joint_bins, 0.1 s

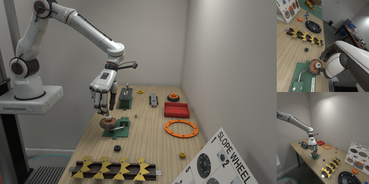R joints 8 24 102 -62 82 100, 564 -203 958, 1 0 -100, -38 -92 0, 38, tips 21 37 177, 34 96 178, 9 96 178, -14 58 84, -31 57 76. Torso joints 529. Base. Camera 744 -1102 1403, -3 93 -36, 100 4 1

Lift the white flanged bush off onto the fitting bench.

128 128 129 128 127 129 72 128 128 128 128 128 128 128 128 128 128 128 128 128 129 129 128 128 128 128
